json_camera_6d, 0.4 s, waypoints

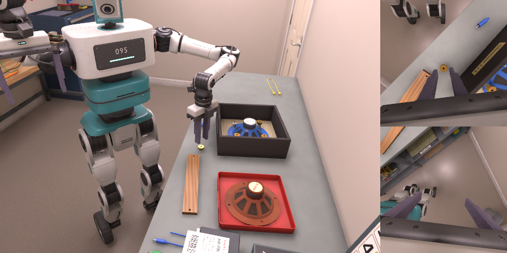R -444 -97 776, -2 83 55, -82 31 -49, 128. L 48 49 1113, -1 83 56, 73 -37 57, 34. Base. Camera 717, 2 -83 -55
{"right": {"position": [-0.444, -0.097, 0.776], "rotation": [0.577, 0.461, -0.674, -0.817, 0.308, -0.488], "gripper": 0.128}, "left": {"position": [0.048, 0.049, 1.113], "rotation": [-0.682, -0.415, 0.602, 0.732, -0.372, 0.572], "gripper": 0.034}, "base": [0.000, 0.000, 0.000]}

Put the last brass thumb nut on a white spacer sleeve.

{"right": {"position": [-0.444, -0.097, 0.776], "rotation": [0.577, 0.461, -0.675, -0.817, 0.308, -0.488], "gripper": 0.128}, "left": {"position": [0.048, 0.086, 1.137], "rotation": [-0.688, -0.406, 0.601, 0.726, -0.371, 0.580], "gripper": 0.034}, "base": [0.000, 0.000, 0.000]}
